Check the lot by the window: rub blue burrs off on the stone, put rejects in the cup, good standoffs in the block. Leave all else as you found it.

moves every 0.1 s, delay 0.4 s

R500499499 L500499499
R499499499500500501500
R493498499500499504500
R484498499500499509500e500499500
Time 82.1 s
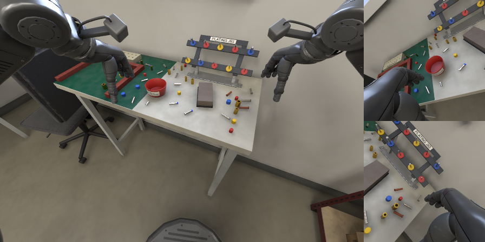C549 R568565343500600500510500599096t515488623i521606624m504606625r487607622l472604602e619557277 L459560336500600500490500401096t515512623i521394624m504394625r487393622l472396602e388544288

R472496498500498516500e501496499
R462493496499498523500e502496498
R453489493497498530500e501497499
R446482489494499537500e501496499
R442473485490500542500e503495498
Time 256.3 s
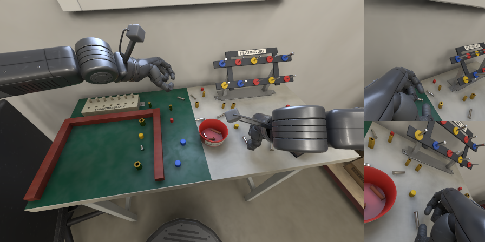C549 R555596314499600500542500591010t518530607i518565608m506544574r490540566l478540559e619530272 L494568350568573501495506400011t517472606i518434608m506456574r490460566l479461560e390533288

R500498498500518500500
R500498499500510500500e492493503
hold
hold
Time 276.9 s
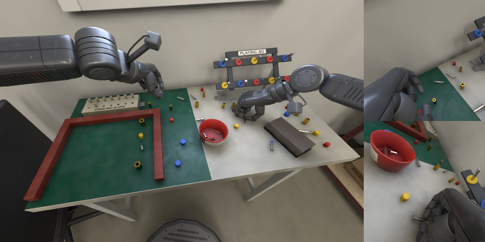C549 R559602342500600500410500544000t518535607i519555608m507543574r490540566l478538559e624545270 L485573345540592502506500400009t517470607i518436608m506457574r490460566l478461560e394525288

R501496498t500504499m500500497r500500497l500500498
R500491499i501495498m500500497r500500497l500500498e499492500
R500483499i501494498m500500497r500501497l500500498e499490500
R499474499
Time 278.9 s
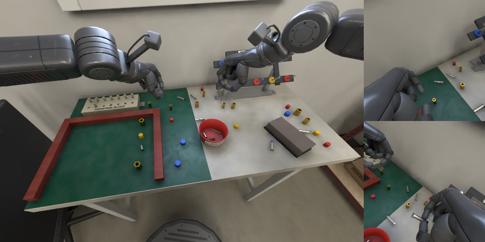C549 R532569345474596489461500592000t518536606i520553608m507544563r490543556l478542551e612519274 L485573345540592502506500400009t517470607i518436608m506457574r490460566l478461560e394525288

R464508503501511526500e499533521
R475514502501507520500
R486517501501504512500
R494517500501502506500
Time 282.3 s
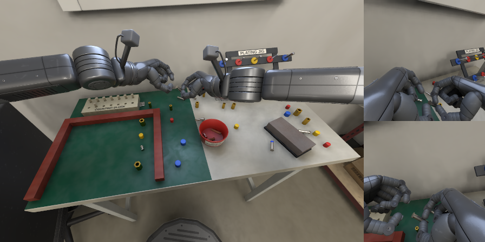C549 R500576349424564508511500599000t518536606i520553607m507545563r490543556l478542551e604531286 L494568349572569503497508400011t517471607i518435608m506457574r490460566l478461560e388535286

L507505499i500505500
L504503499i501506500
L502500499i501506500
L502500498t500498500i501506500
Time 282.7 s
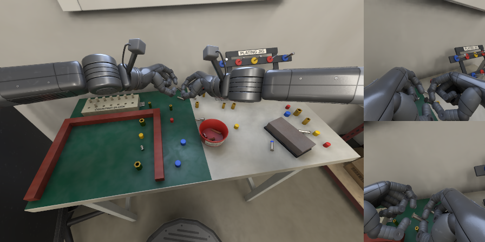C549 R500576349424564508511500599000t518536606i520553607m507545563r490543556l478542551e604531286 L497571349573568503497507400010t517471607i518435608m506457574r490460566l478461560e390537288

Lt500497500i500506500
L501500499t500497500i500505499
Lt500500499i500502498
Rt501505498i500494496 Lt501498498i501504497m500500499r500500498l500500498
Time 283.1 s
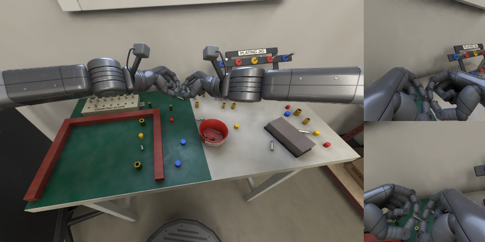C549 R500576348424564508511500599000t518536606i520553607m507545563r490543556l478542551e604531286 L499573349573568503497507400002t517466607i519443609m506457574r490460566l478461560e391538290

Rt501504499i500495497 L501499499t501495496i501506496m500500497r500500497l501500497
Rt500501499i500498499 Lt501495497i501505497r500500497
Rt500499500i501500500 Lt500494498i501506497m500500497r500500497l501499497
Ri501502500 Lm500500497r500500497
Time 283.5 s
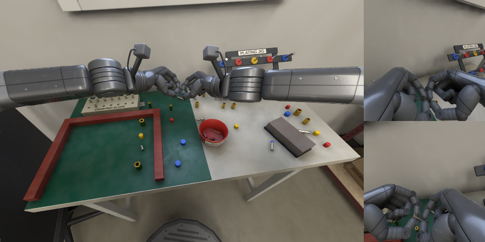C549 R500576348424564508511500599000t518536606i520553607m507545563r490543556l478542551e604531286 L499574349573568503497507400000t517466607i519446608m506457574r490460566l478461560e391538290

Rt500498500i500503500 Lm500500497r500500497l500500498
Rt500497501i500503500 Lm500500497r500500497l500500498
Rt500494501i500507500m500499502r500499501l500499501
Rt500496500i499507500m500499505r500499502l501497503 Lm500500497r500499497l500499498
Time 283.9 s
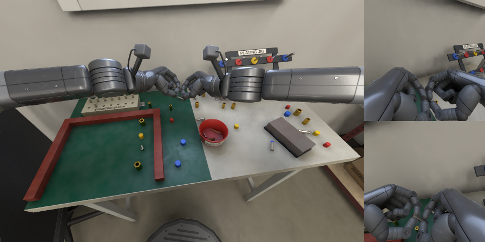C549 R500576348424564508511500599000t518535606i520554608m507545563r490543556l478542551e604531286 L499574349573568503497507400000t517465606i519447608m506457571r490460563l479460557e391538290

Rt499499499m500500506r500498506l501498505
Ri498502500m499500506r500499504l501499503 Lm500500497l500499498
Rt500501500i499501500m499500505l500501504 Lm500499498r500499498
Rm500499505r500500502l500500503
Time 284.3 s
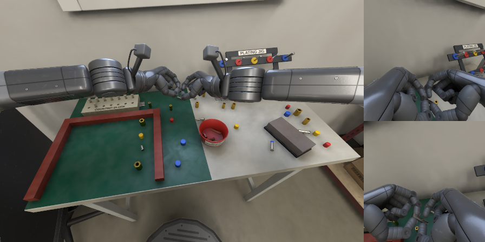C549 R500576349424564508511500599007t518530607i520560607m507545564r490542556l478541551e604531286 L499574349573568503497507400000t517465606i519447608m506457567r490460559l479460554e391538290

Rl500500503
Rr500500502 Lm500499499r499499499
R501499499r500500502
R503501499r500500502l501500501 L498497499
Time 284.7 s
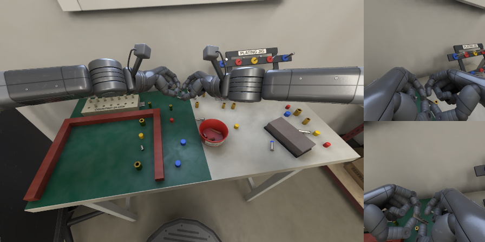C549 R500576348424564508511500599009t517530606i518563608m506544572r490541561l478540556e604531286 L499574349573568503497507400000t517465606i519447608m507456564r490458556l478459551e391538290

R505502499r500500502 L495494499
R507501498r500500502l501499501 L494493499
R507499498 L492493499500499501500
R507498498 L483494500500496504500
R507498498t500501500e504495496 L471495500500492507500e488494484
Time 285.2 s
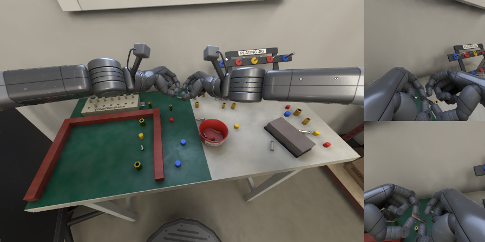C549 R501576349424564508511500599008t518530607i518564608m507544574r490541564l478540559e604531286 L498573349573569503497507400000t517465606i519447608m507455563r490458556l478459551e391538290

R507497498t500503499i500497499m500500499r500500499l500500499 L456498500500486511500e484493481
R506497498t500500499i499500500m499500500r500499500l500500499 L445500500499482514500e484494477
R504498498t499500500i500500501l500501500 L438503501498479517500e485495478
Rt500499501i500500501m500500501r500500501l500500501 L436506501496478518500e487498481
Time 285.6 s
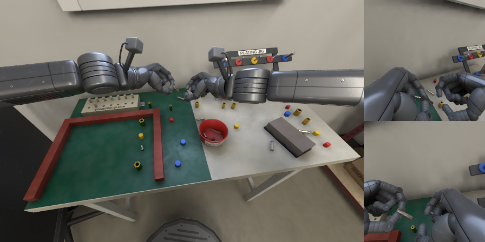C549 R503576348424564508511500599008t518530607i518564608m507544574r490540566l479539560e606531285 L492571349570571505500507400000t517465606i519447608m507455563r490458556l478459551e389537287

L435505501495477519500e491497485
L434504501494477519500e493497488
R501499499 L434505501492477518500e497495492
L434506501491477517500
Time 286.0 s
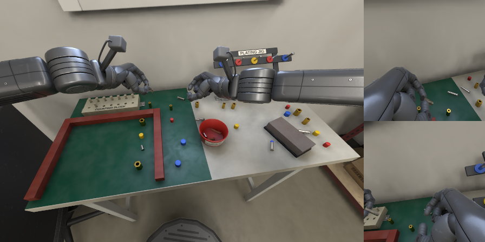C549 R505576348424564508511500599007t517531606i518563608m506543574r490540566l479539559e608530284 L473572350555582518521508402000t517465606i519447608m507455563r490458556l478459551e382534278

L435506501489477516500
L437506502488477516500
L444509501489480513500e503496503
L454514501490483511500
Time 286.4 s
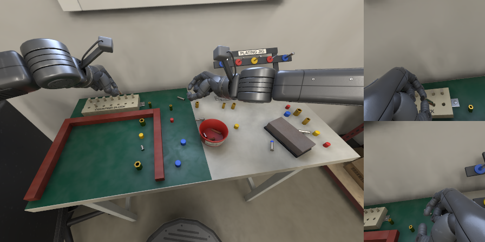C549 R506576348424564508511500599007t518531607i518563608m506543574r490540566l478539560e608530283 L441575350523595523552508415000t517465606i519447608m507455563r490458556l478459551e378533272

L469519500493488507500
L483522500496493504500
L493520499499497502500
L498514499
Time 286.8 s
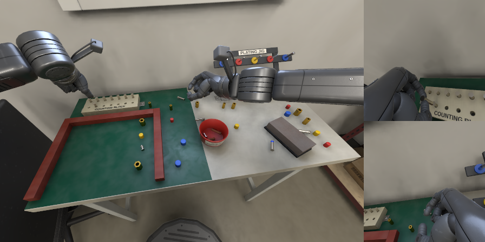C549 R506576348424564508511500599007t518531607i518562608m506543574r490540566l478539560e608530283 L416579350500599510573507432000t517465606i519447608m507455563r490458556l478459551e378533271

L501506499
L501501499
hold
hold
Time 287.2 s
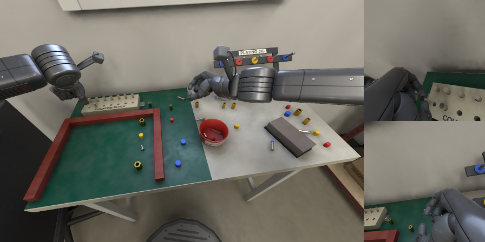C549 R506576348424564508511500599007t518531607i518562608m506543574r490540566l478539560e608530283 L409587350494600505579507439000t517465606i519447608m507455563r490458556l478459551e379535273

Lt502495498r500499500
hold
hold
L501497499
hold
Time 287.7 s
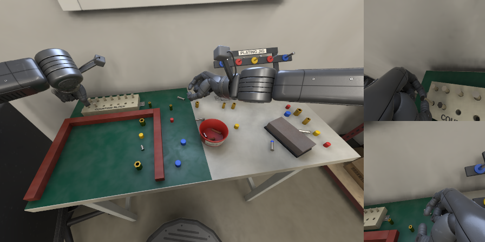C549 R506576348424564508511500599007t518531607i518562608m506543574r490540566l478539560e608530283 L409589350494600505578508438000t517465606i519447608m507455563r490458556l478459551e379535273

hold
hold
R508498497500501498500 L500500499500500501500
R518497494499502495500 L500501499
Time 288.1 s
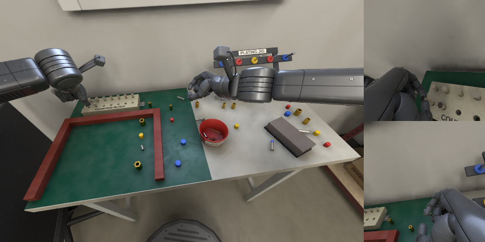C549 R506576348424564508511500599007t518531607i518562608m506543574r490540566l478539560e608530283 L409589350494600505578508439000t518465606i519447608m507455563r490457556l478459551e379535273

R533495491499503490500 L500503499500500501500
R545495488498504486500e513472474 L500504499500500501500
R555494486497506483500e515470468 L500507499
R560493484496507481500e516473465 L500509499t501496498i501504498
R558493484496506481500e515480467 L500508499t500499499i500502499
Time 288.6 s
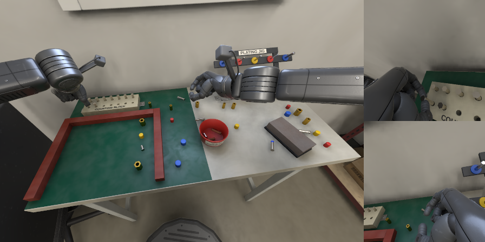C549 R509576347426567509512500599007t518531607i518562608m506543574r490540566l478539560e609528281 L408589350493600505578508439000t518465606i519447608m507455563r490457556l478459551e379535273

R552494486496505483500 L501506499t500501500i500499500
R539496490497504487500e511497481 Lt500501500
R526497493497503492500e509505490 L501500499t500502500i500498500
R513499496498501496500e506506496 Lt500503500i500498500
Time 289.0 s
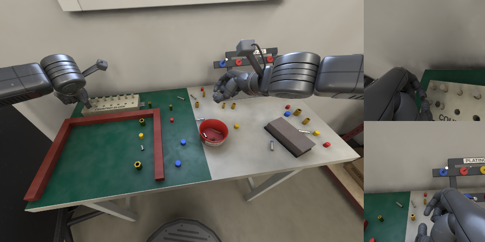C549 R530574343443582512520500598007t518531607i518562608m506543574r490540566l478539560e616517269 L408593350492600505578509439000t518465606i519447608m507455563r490457556l478459551e379536274

Re501503500 L500498499t500506500i499493499m500501502r500501501l500501501
R501499499500500499500 L500496499t500504500i499493499m500501505r500501502l500501504
L500493499t500501500m500500506r500502506l500501503
R500499499 L500486499t500497500m500500506r500501504l501501506
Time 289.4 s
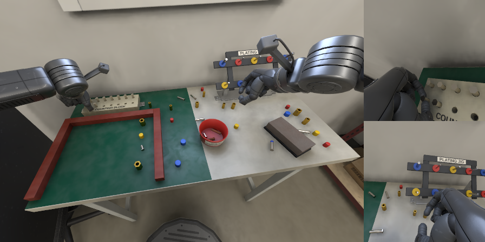C549 R547573339460591511526500597007t518531607i518562608m506543574r490540566l478539560e621515261 L408595350492600505578509438002t518467606i519445608m507455563r490457556l478459551e379537274

L500480499m500500506r500501507
L501473499m500501505r500501505l501501504
L501470499m500500502r500501503e502490499
L501473499m500500502r500500501e502490499
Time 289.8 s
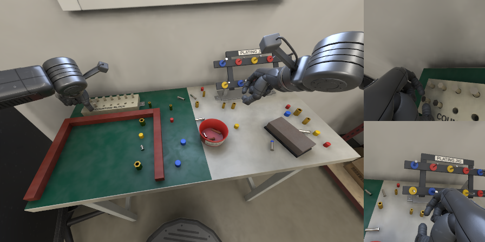C549 R548573338461592510526500597007t518531607i518562608m506543574r490540566l478539560e622516260 L408594350492600505578509439009t518471606i518438607m507456566r490458558l478460554e379537274

L501480499e503490500
L500489499e502496501
hold
hold
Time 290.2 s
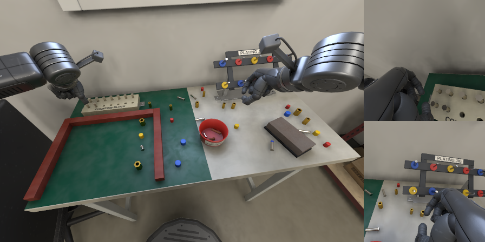C549 R548573339461592510526500597007t518531607i518562608m506543574r490540566l478539560e622516260 L408586350492600505578509439007t518469606i518437608m507456573r490460565l479461559e379534273

hold
hold
B501496500
B504485501
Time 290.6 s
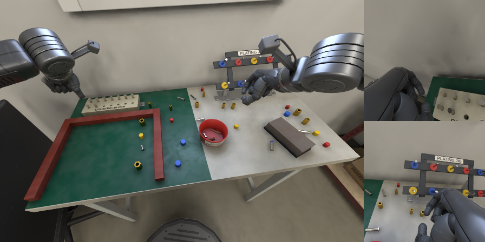C549 R548573339461592510526500597007t518531607i518562608m506543574r490540566l478539560e622516260 L408579351492600505578509439007t518468606i518437608m507456574r490460566l479461559e379532273

B507470503
L506497500500500501500 B510457504
L507496499 B512449504
B513448503
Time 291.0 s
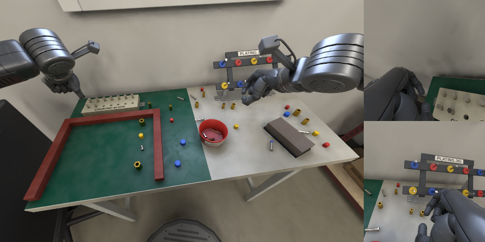C549 R549573339462592510526500597007t518531607i518562608m506543574r490540566l478539560e622516260 L408580351493600505578509439007t518468606i518437608m507456574r490460566l479461560e379532273

B512454503
B509464503
B505478502
hold
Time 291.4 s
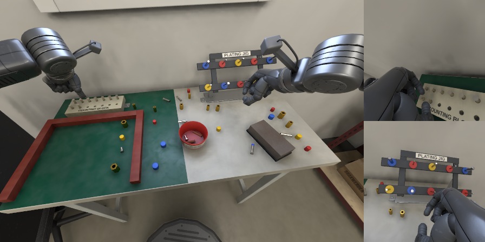C549 R549574339461592510526500597007t518531607i518562608m506543574r490540566l478539560e623516260 L409579351492600505578509439007t518468606i518437608m507456574r490460566l479461560e380532274

hold
hold
hold
hold
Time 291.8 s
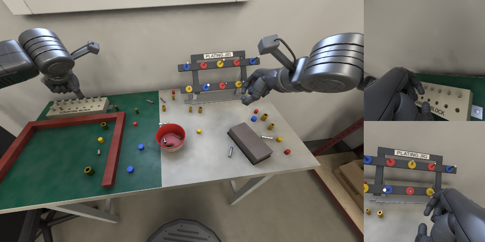C549 R547574338461591510526500597007t518531607i518562608m506543574r490540566l478539560e619516260 L407579350491600505578510439007t518468606i518437608m507456574r490460566l479461560e377532272

hold
hold
hold
R499492499 L507499496t500503500i500498500
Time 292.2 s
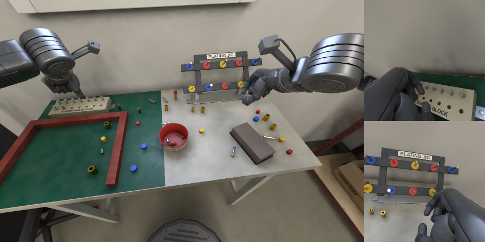C549 R548573339461592510526500597007t518531607i518562608m506543574r490540566l478539560e622516260 L408579350492600505578509439007t518468606i518437608m507456574r490460566l479461560e380532273

R499485499 L516500493500501500500t499506500i499495500
R499477500 L531501489500503500500
R499474500 L542503485499504499500
R498475500 L552504481499504499500t500501500e518488520
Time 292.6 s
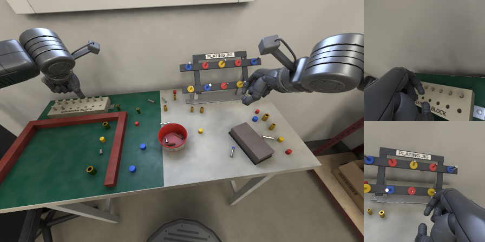C549 R548573339461592510526500597007t518531607i518562608m506543574r490540566l478539560e622516260 L408579350492600505578509439007t518468606i518437608m507456574r490460566l479461560e379532273

R499480499 L558504479499504499500e523485524
R500488499 L561504477499505499500e529484527
R500496499 L561504477499505499500e533487529
R500499499 L561504478499505499500e537488530
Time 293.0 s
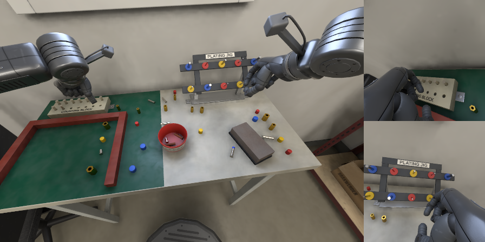C549 R548565339461592510526500597007t518531607i518562608m506543574r490540566l478539560e621514259 L422580346493600504576508436015t517474606i517432608m507456574r490460566l479461560e382531276

L560504478499505498500e542489529
L560504478499505498500e547482525
L560505477499505498500e553480522
L560504478499505499500e556483520
